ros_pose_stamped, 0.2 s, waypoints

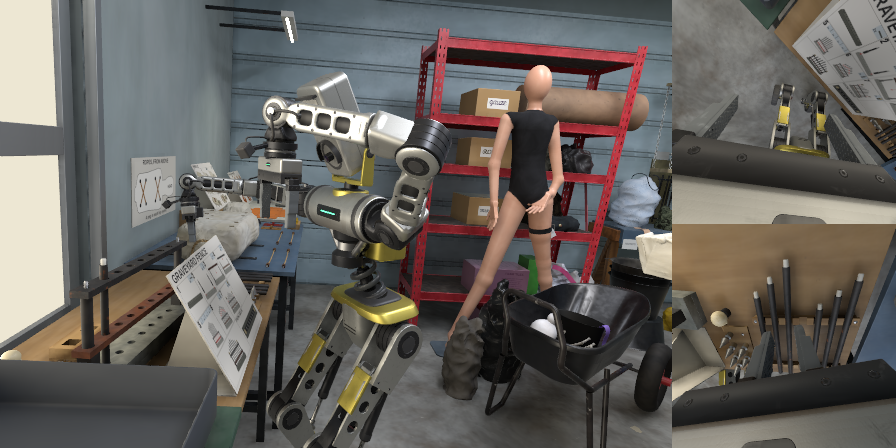R 326 -577 185, -5 17 -98, -35 -92 -14, 27. L 357 188 398, 0 0 -100, 0 -100 0, 110. Base. Camera 733 967 541, -55 -82 -17, -83 55 7
right_pose: {position: {x: 0.3255, y: -0.5774, z: 0.1853}, orientation: {x: -0.980, y: 0.178, z: 0.041, w: 0.078}}
right_gripper: {position: 0.0267}
left_pose: {position: {x: 0.3573, y: 0.1878, z: 0.3980}, orientation: {x: 1.000, y: 0.000, z: 0.000, w: 0.000}}
left_gripper: {position: 0.1100}
base: {forward: 0.0000, left: 0.0000, turn_left: 0.000}

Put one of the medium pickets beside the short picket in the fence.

right_pose: {position: {x: 0.2992, y: -0.6135, z: 0.1572}, orientation: {x: -0.971, y: 0.212, z: 0.089, w: 0.064}}
left_pose: {position: {x: 0.3573, y: 0.1877, z: 0.3980}, orientation: {x: 1.000, y: 0.000, z: 0.000, w: 0.000}}
